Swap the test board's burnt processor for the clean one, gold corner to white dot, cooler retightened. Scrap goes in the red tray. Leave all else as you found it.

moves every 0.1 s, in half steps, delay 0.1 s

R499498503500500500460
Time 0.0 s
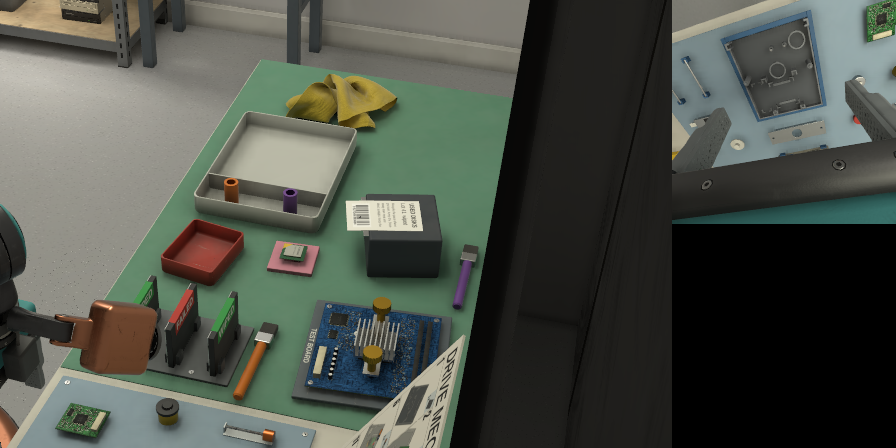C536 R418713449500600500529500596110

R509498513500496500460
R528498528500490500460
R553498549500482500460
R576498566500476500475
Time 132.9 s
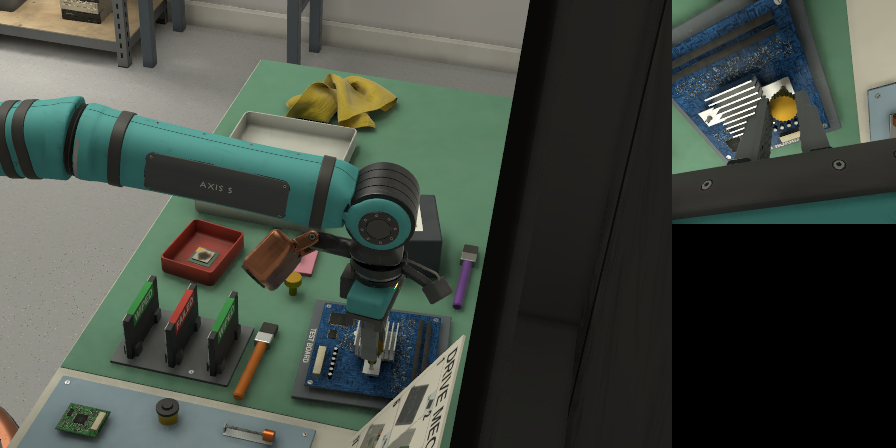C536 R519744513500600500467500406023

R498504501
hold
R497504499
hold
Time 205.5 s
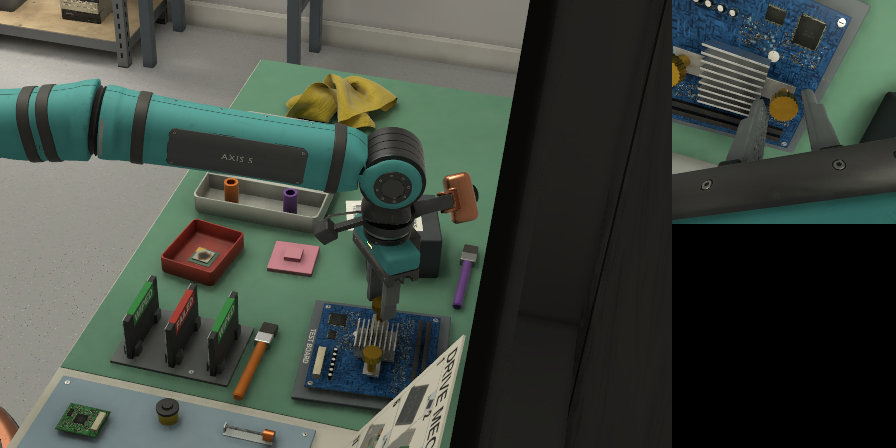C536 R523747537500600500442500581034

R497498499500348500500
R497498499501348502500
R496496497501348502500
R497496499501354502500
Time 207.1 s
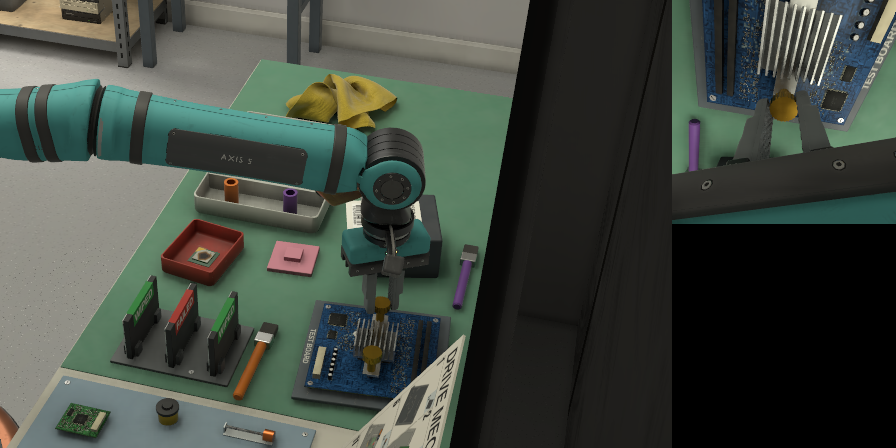C536 R523747537500600500400500491024

R497496499500650500500
R497496499500652500500
R497496499500652500500
R497496499500654500500
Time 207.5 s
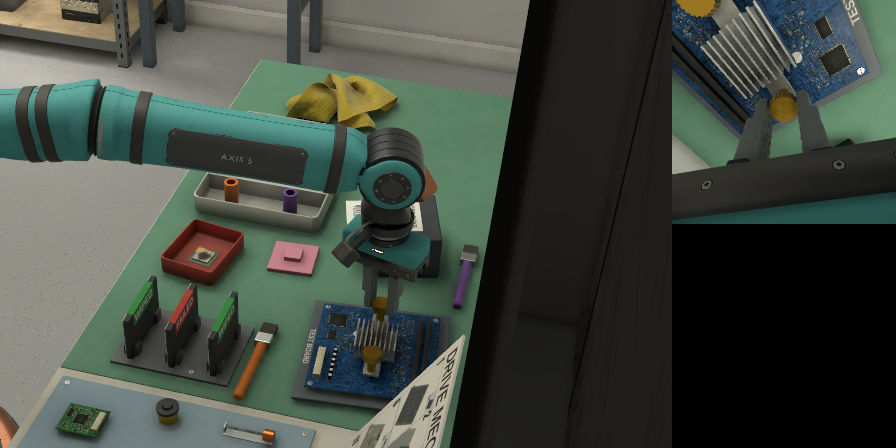C536 R523747537500600500425500566024

R497496499500654500500
R497496499500654500500
R497496499500654500500
R497496499500654500500
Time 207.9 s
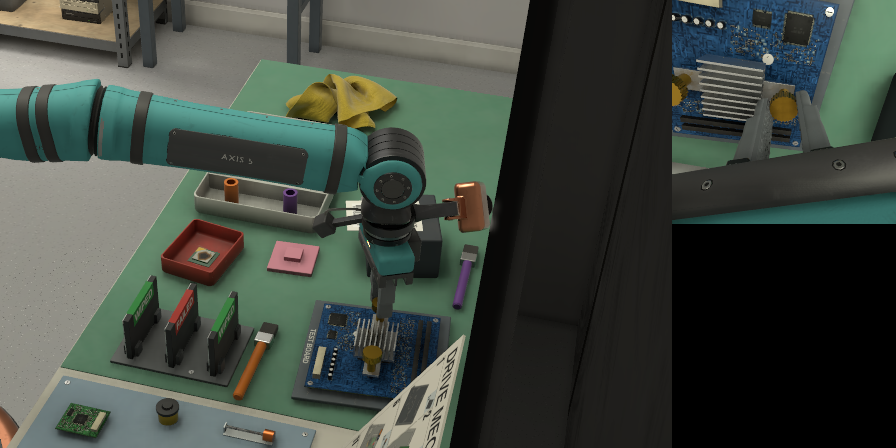C536 R523747537500600500497500600024

R497496499500654500500
R497496499500654500500
R497496499500654500500
R497496499500654500500
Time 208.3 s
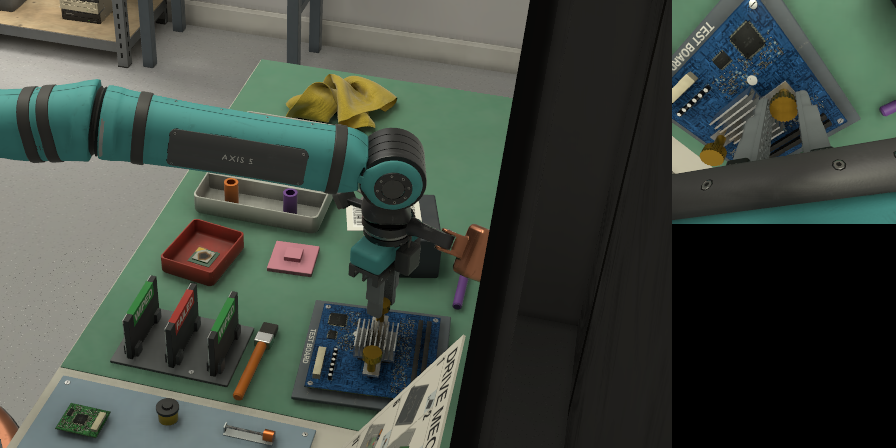C536 R523747537500600500564500576024

R497496499500652500500
R497496499500652500500
R497496499500654500500
R497496499500654500500
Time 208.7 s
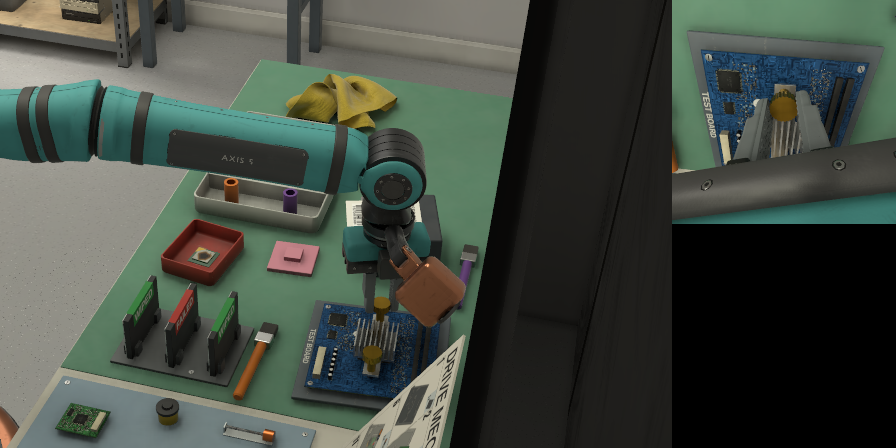C536 R523747537500600500600500495024

R497496499500654500500
R497496499500654500500
R497496499500654500500
R497496499500646500500
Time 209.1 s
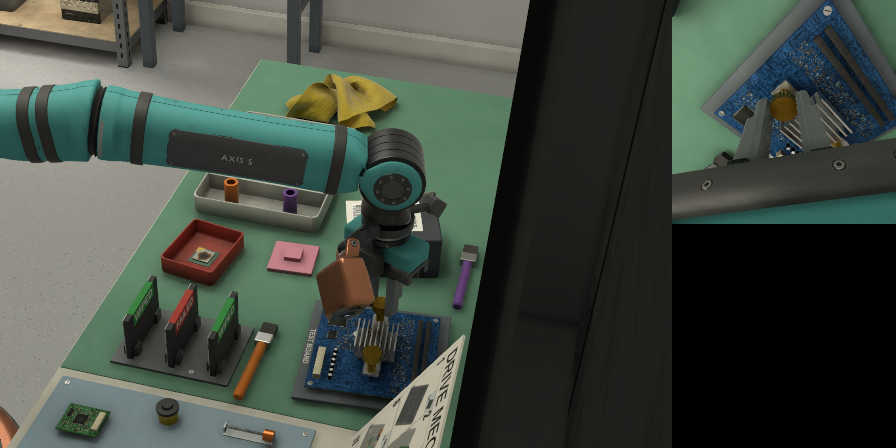C536 R523747537500600500563500423024

R497496499500608500500
hold
hold
hold
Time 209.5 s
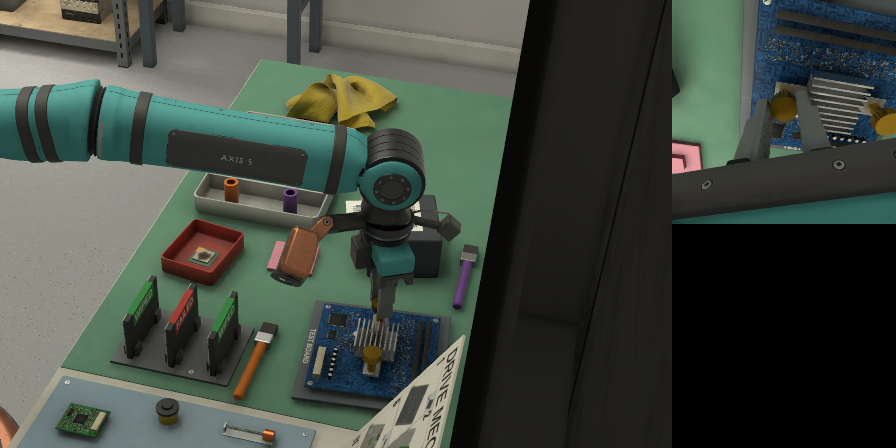C536 R523747537500600500522500402024

hold
hold
R497496499500500500510
R497496499500500500509
hold
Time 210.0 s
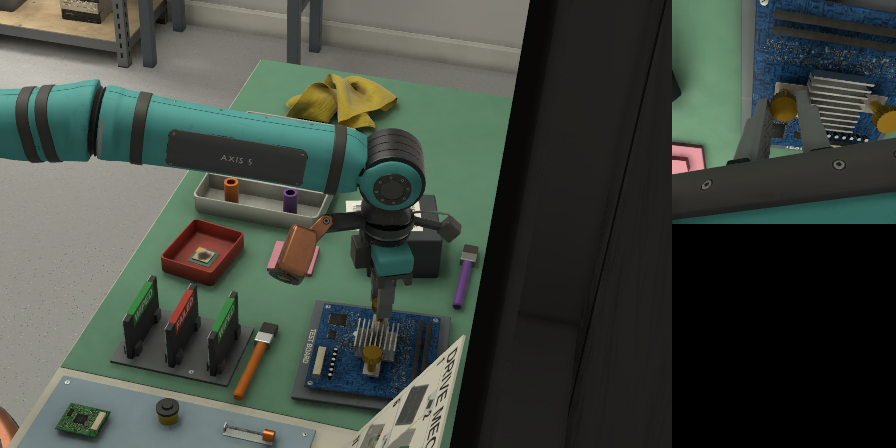C536 R523747537500600500521500402028

hold
R497498499500494500500
R497498499500456500500
R497498499500410500500
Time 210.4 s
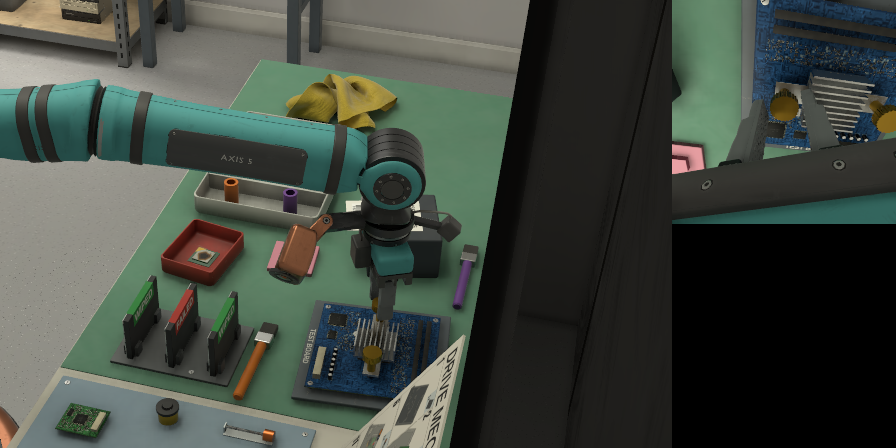C536 R522747537500600500526500403033

R497496499500372500500
R497496499500354500500
R497496499499348498500
R497496499499348498500
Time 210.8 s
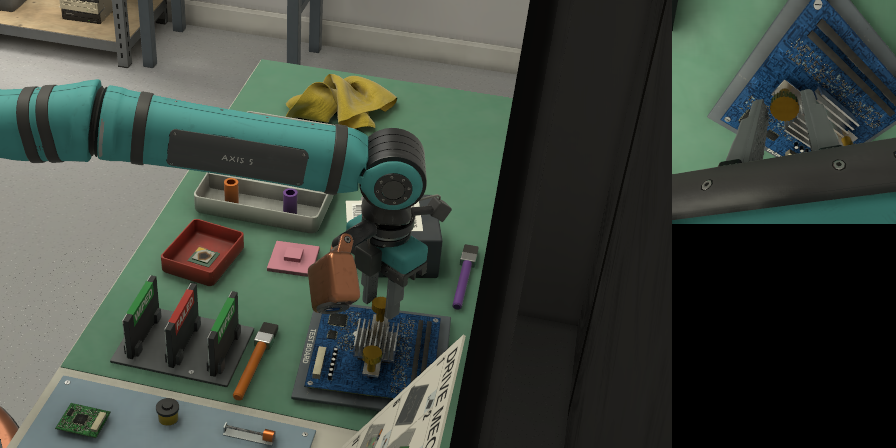C536 R522747537499600500583501444033

R497498499499346498500
R499496498500346500500
R499498498500346500500
R499496498502346499500
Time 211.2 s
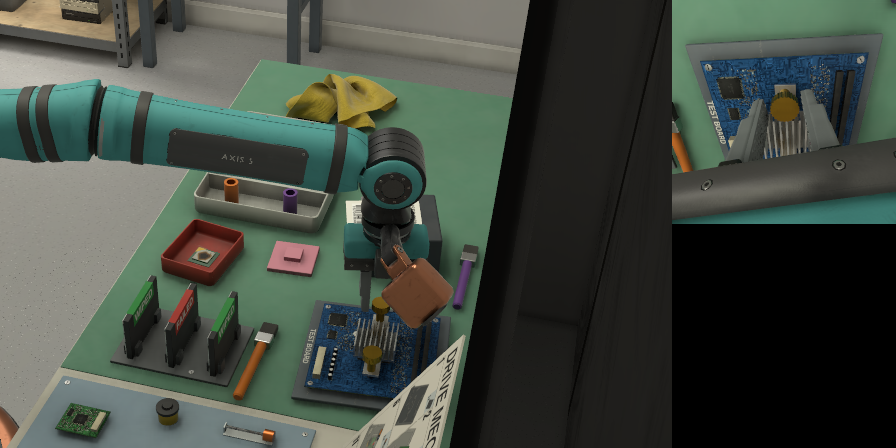C536 R523747537499600500597501523033

R497496499502348499500
R496496497502348499500
R497496499501346497500
R497498499502346499500
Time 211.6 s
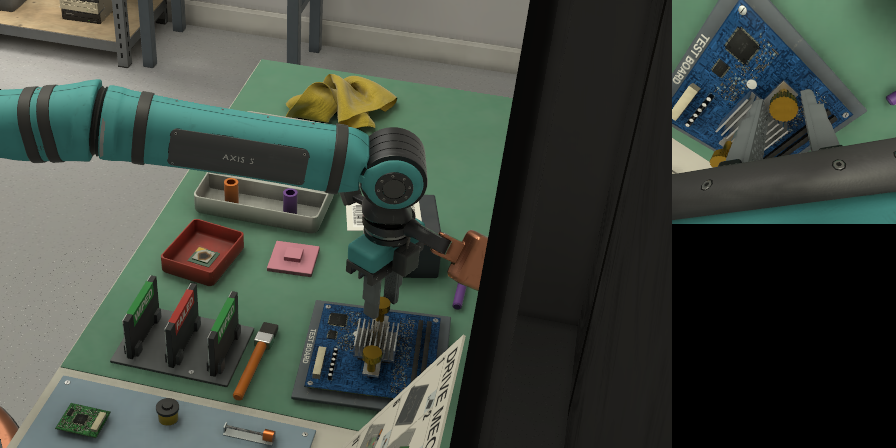C536 R523747537499600500549501587033

R497498499502346499500
R497498499502346499500
R497498499502346499500
R497496499502346499500
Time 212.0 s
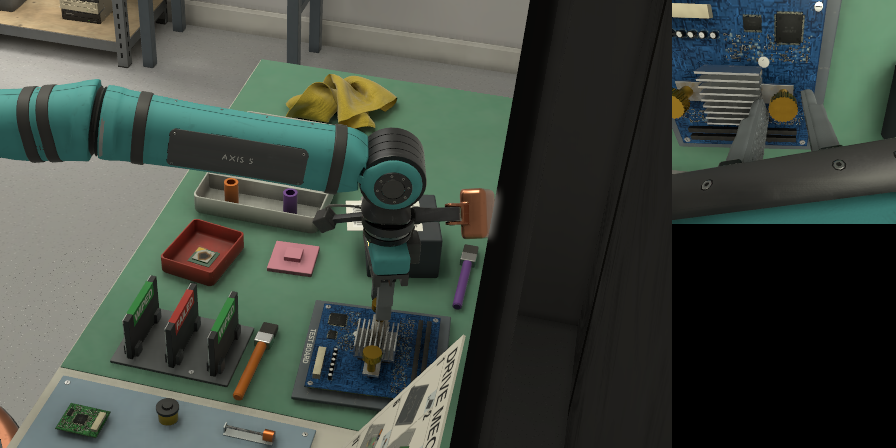C536 R522747537500600500469500595033

R497496499500348500500
R499496498500348500500
R499498498500348500500
R499498498501346502500
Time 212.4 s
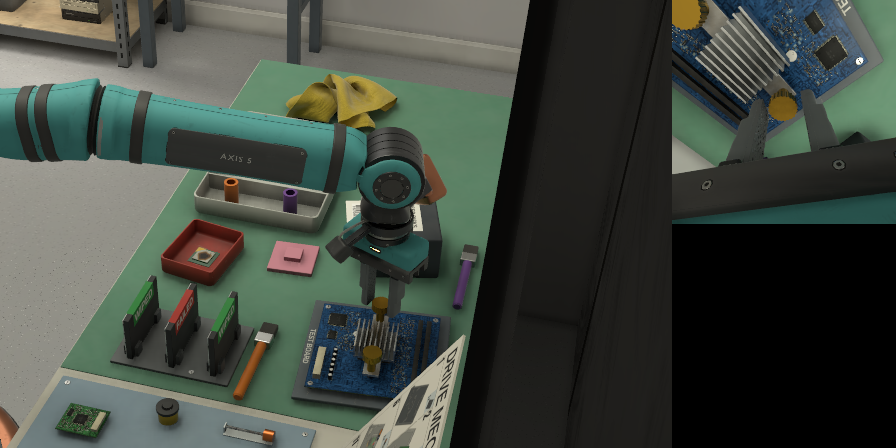C536 R523747537500600500409501542033

R496498497501346502500
R497496499501354502500
R497496499500392500500
hold
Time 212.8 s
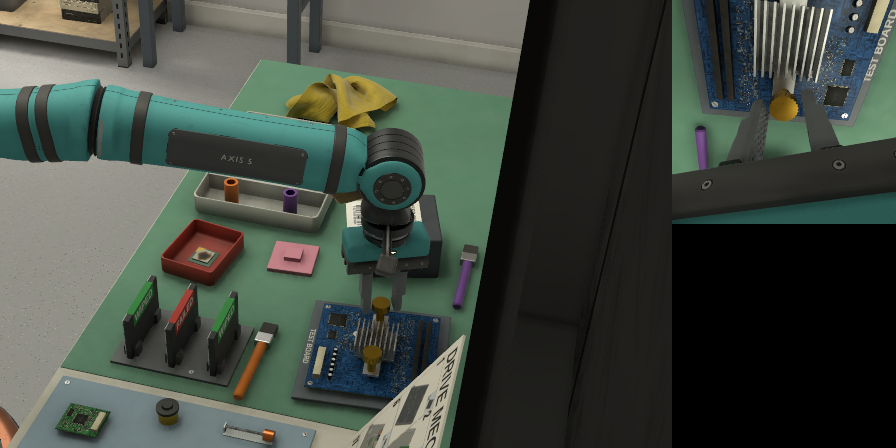C536 R522747537500600500404500473033

R497498499500474500500
R497498499500492500467
hold
hold
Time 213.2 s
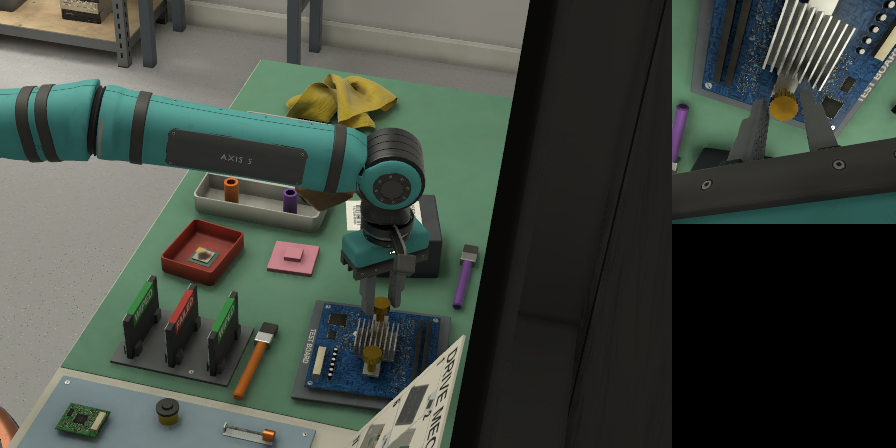C536 R522747537500600500410500456024

hold
R497496499500508500500
R497496499500546500500
R497496499500592500500
R497496499500628500500
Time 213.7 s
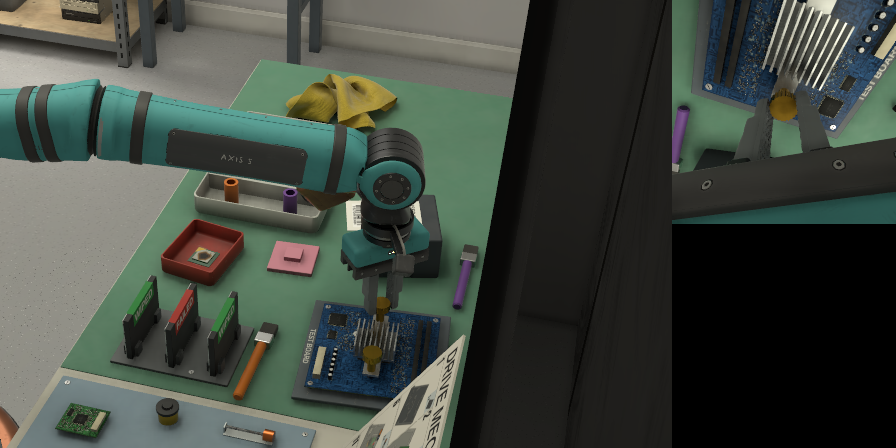C536 R523747537500600500408500460024

R497496499500644500500
R496496497500650500500
R496496497500652500500
R496496497500654500500
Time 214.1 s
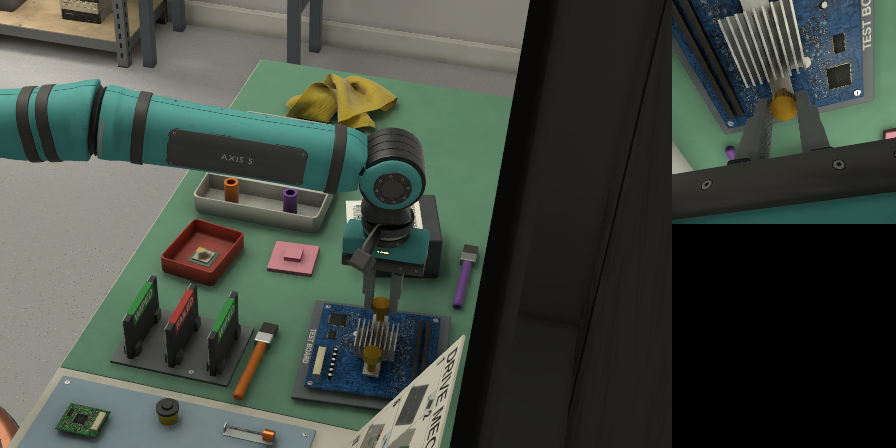C536 R523747537500600500405500530024

R496496497500654500500
R496496497500654500500
R497496499500654500500
R496496500500654500500
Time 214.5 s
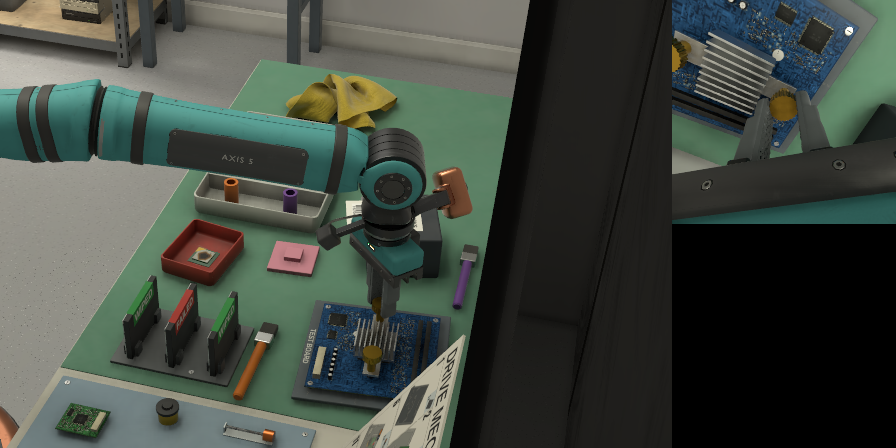C536 R523747537500600500457500590024

R496496500500654500500
R496496500500654500500
R496496500500654500500
R496496500500654500500
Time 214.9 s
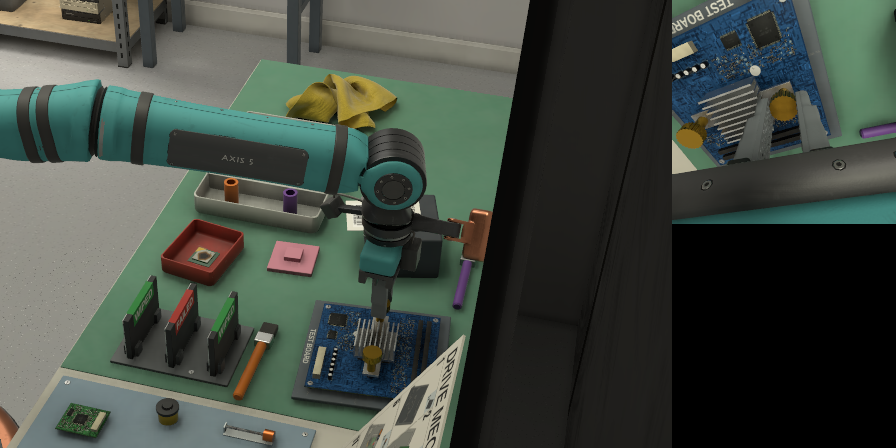C536 R523748537500600500547500588024

R496496500500654500500
R496496500500654500500
R496496500500654500500
R496496500500654500500
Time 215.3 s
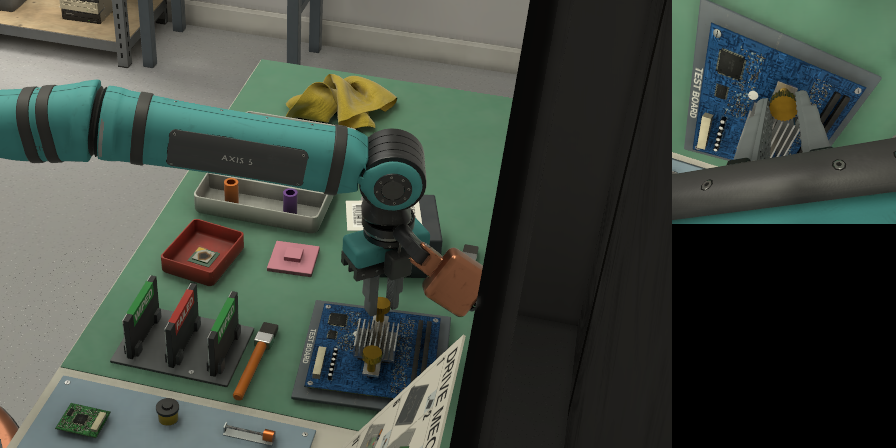C536 R523748537500600500597500525024

R497496499500654500500
R497496499500654500500
R498496501500654500500
R498496501500654500500
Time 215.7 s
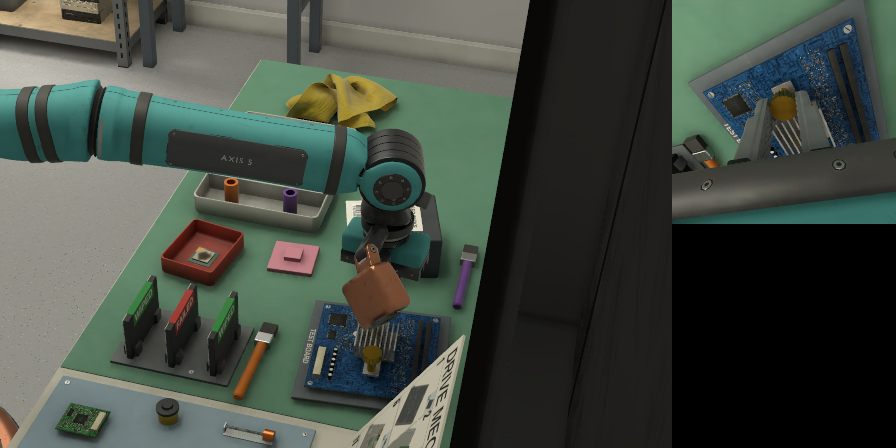C536 R522748537500600500584500446024

R498496501500646500500
R498496501500608500500
hold
R497496499500526500500
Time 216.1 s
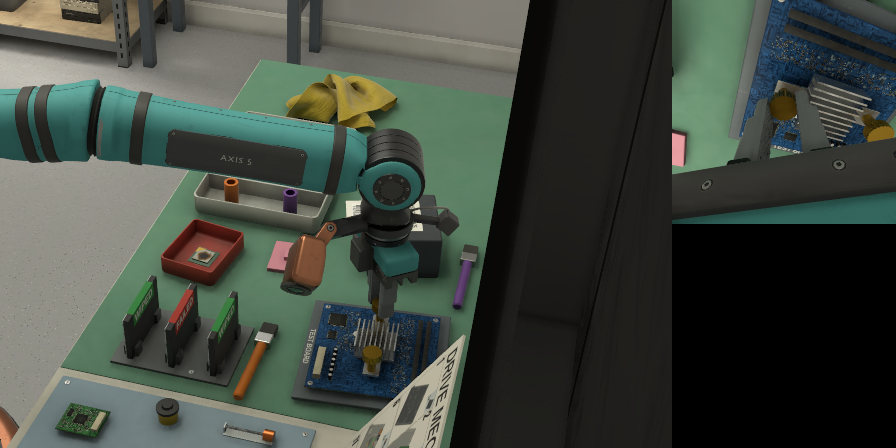C536 R522748537500600500532500405024

hold
hold
hold
R498496501500502500514
